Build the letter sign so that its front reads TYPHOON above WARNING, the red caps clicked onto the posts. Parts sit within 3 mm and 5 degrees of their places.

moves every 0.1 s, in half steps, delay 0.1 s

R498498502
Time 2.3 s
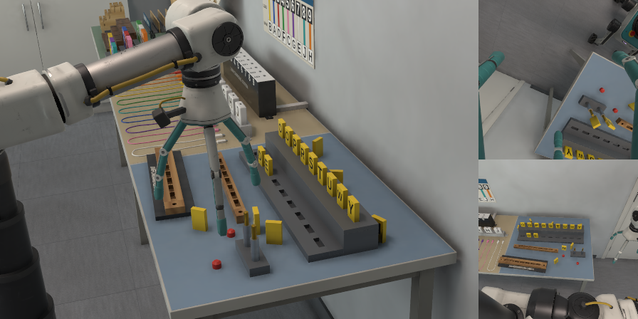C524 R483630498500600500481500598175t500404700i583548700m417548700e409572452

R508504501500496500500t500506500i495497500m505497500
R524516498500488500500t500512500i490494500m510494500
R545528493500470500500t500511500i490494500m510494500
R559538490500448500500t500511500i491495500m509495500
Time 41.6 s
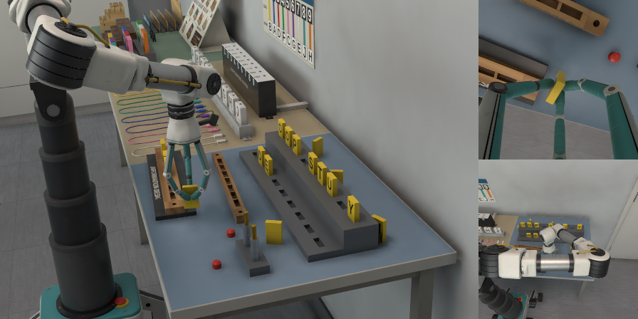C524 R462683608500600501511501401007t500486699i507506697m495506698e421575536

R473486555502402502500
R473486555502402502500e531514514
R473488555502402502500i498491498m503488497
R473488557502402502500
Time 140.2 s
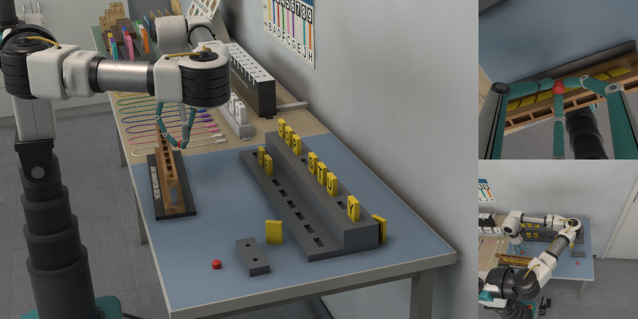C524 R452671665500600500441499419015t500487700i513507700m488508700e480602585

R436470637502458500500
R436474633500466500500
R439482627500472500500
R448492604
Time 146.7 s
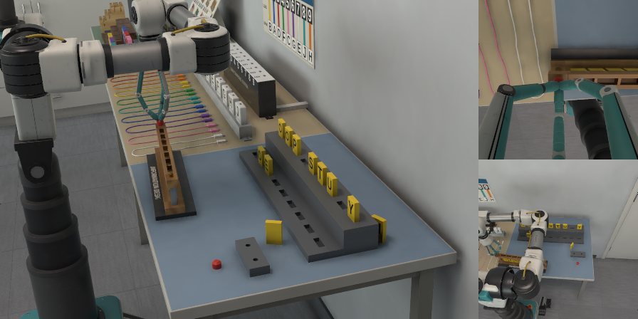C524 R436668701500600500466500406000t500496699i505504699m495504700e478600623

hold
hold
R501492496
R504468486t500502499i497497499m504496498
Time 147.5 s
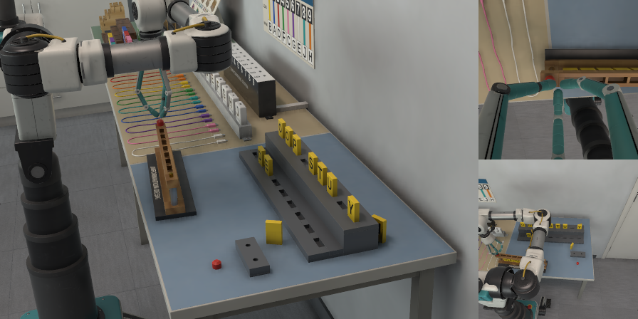C524 R438664695500600499466500406013t500486699i511506699m489506699e479598617

R541504356t500498500
R541508354m499501500
R541508354
R541508356e469504324
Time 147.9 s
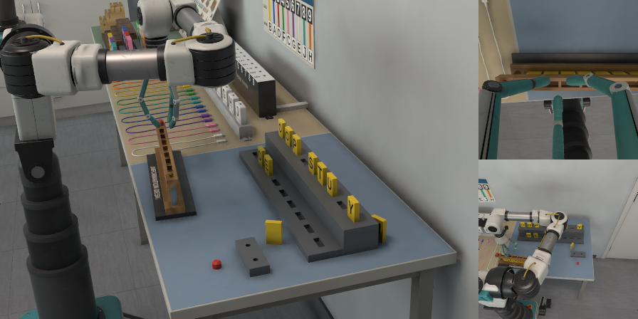C524 R445664672500600500466500406029t500479700i518510700m482510700e481599591

R541508356e454502325
R541510356e439502322
R541510354
R541508354
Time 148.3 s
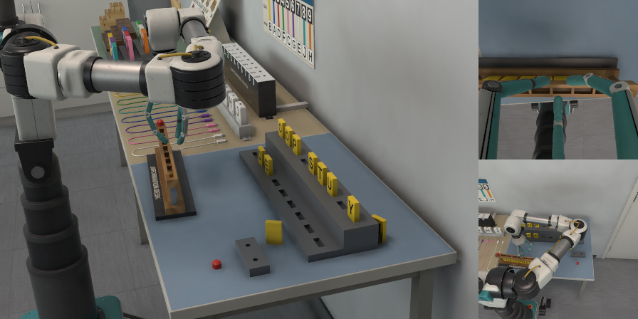C524 R452665648500600500466500406030t500479699i518510700m481511700e474600562

R541508354
R539508356
R541510356
R541508354
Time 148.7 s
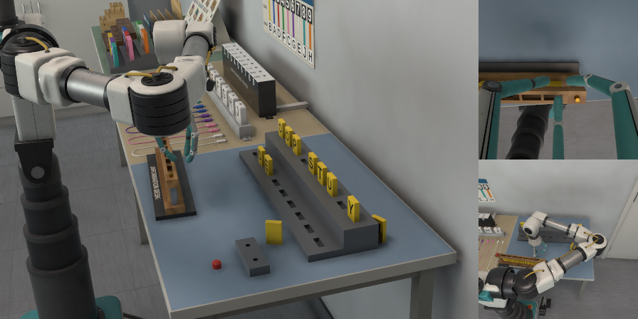C524 R459667623500600500466500406030t500479699i518510700m481511700e458601535

R541508354
R541508354
R541508354
R541508354
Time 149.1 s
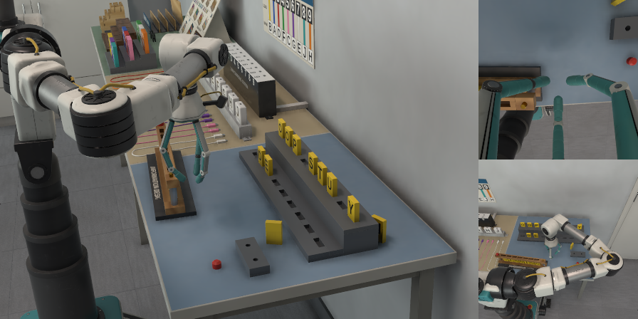C524 R466669599500600500466500406030t500479699i518510700m481511700e436600516

R541508356
R541510358
R537522372
R533538389
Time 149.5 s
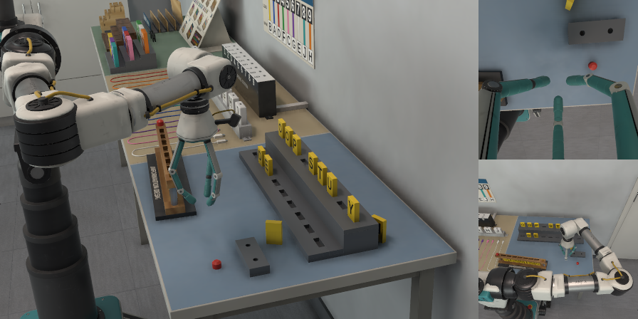C524 R474671572499600500466500406030t500479699i518510700m481511700e413598506

R523566416
R516586440
R507588465
R502574484
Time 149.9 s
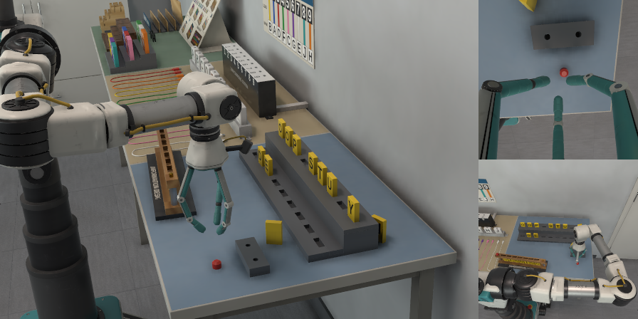C524 R478680559499600500466500406030t500479699i518510700m481511700e409597505

R499552496
R498532502
R498516502
R498506502
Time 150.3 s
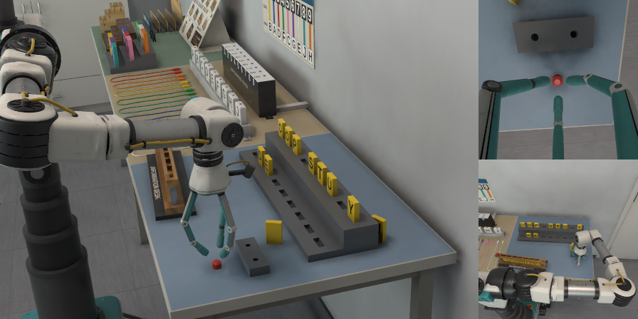C524 R478691557500600500466499406030t500479699i518510700m481511700e409598505

hold
hold
hold
R496510501
R496522501
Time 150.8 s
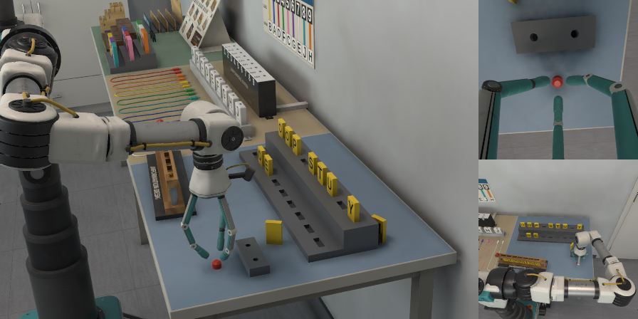C524 R478692557500600500466500406030t500479699i518510700m481511700e409598505

R496530503
R497530504
R497524504
R498516502
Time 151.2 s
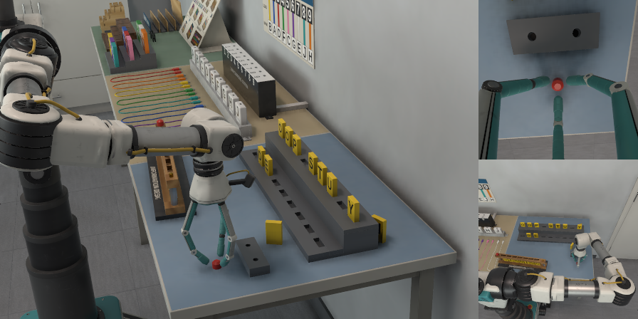C524 R478696557500600499466499406030t500479699i518510700m481511700e410598505

R498508502
hold
hold
hold
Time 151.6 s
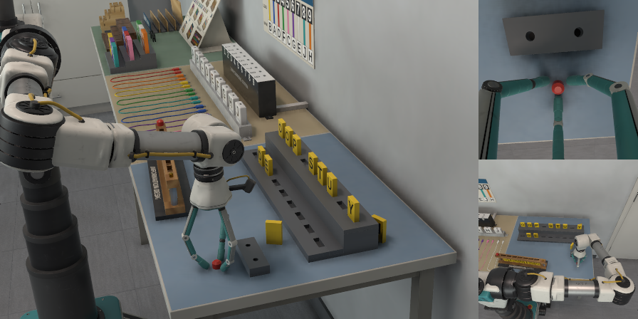C524 R478699557500600500466500406030t500479699i518510700m481511700e411599505

Rt500508500i493496500m507496500
hold
hold
Rt500502500m503498500
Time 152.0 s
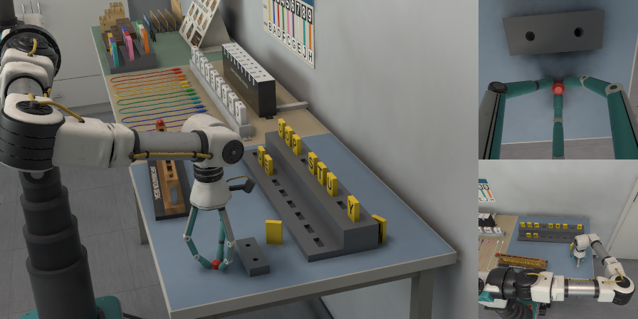C524 R478699557500600500466500406017t500485700i513507700m486508700e411599505

Rt500504500i497498499m505497499
Rt500505499i495497498m507496498
Rt500506499i494497498m508495497
Rt500506498i493496497m509495496
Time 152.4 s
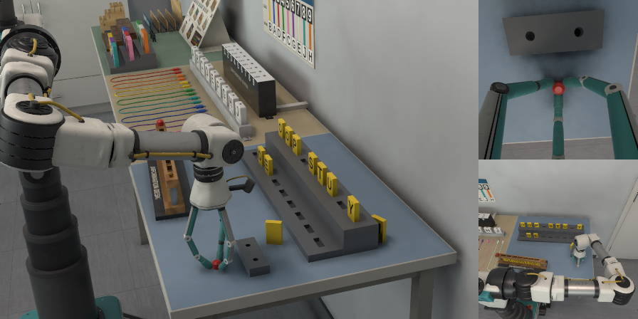C524 R478699557500600500466500406016t500486700i513507700m487508700e411599505

Ri492496497m509494496
Rt500506497i491496497m510493496
hold
hold
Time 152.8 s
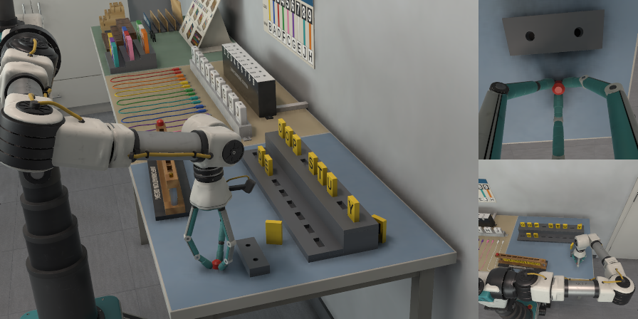C524 R478699557500600500466500406015t500487699i512507700m488507700e411599505

hold
R495482507
R489464519
R478444544
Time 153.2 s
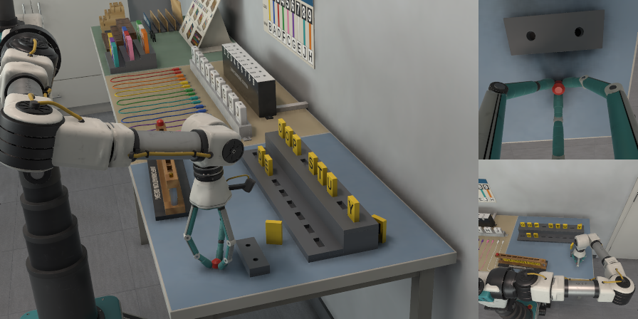C524 R478698557500600500466500406015t500487699i512507700m488507700e411599505

R466432572
R455426599
R444424616
R439426627
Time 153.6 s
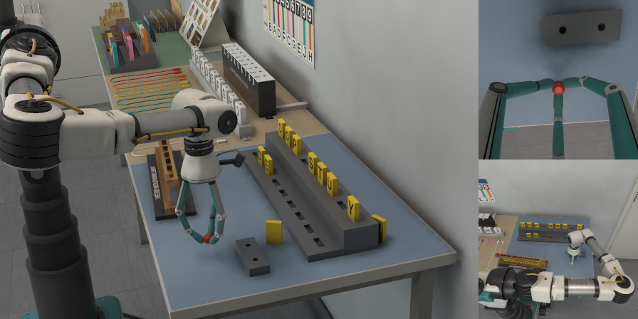C524 R473687569500600500466500406015t500487699i512507700m488507700e412598506

R436428631
R434430633
R434432633
R434436633e611510559
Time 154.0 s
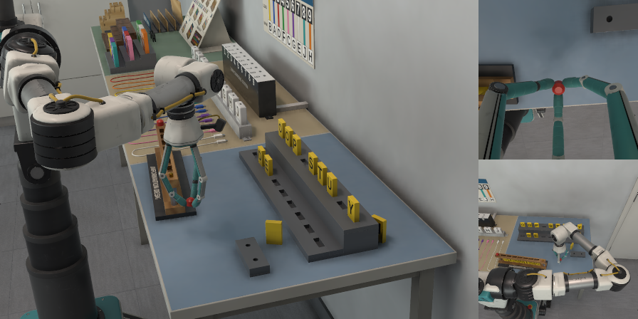C524 R463676591501600499466500406015t500487699i512507700m488507700e424601510

R437444627
R447458608
R459474583
R471492555
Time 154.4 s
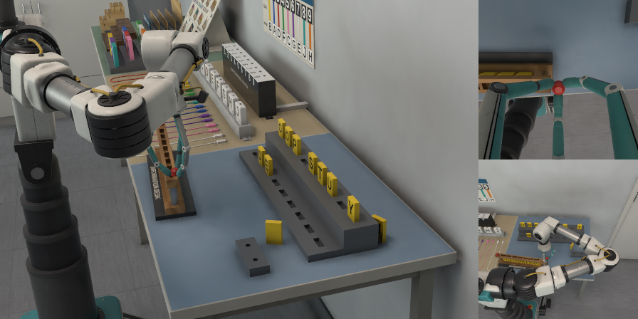C524 R454667610500600499466499406015t500487699i512507700m488507700e444603522

R482502532
R490506515502500500500
hold
hold
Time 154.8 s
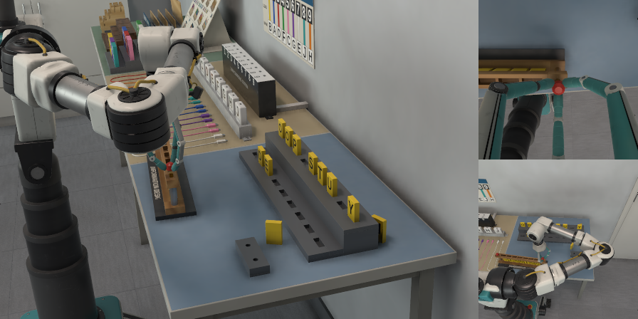C524 R451668616500600499466500406015t500487699i512507700m488507700e451604529

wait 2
R498500502
R500504502
R499508504500500502500
R499510504
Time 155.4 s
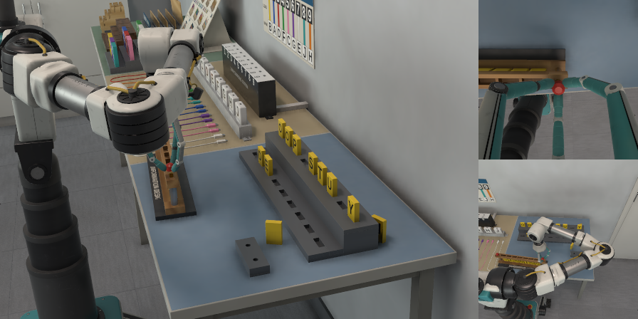C524 R451668616500600500466500406015t500487699i512507700m488507700e451604528

R497510504
R498510502
R496508501
R498508502
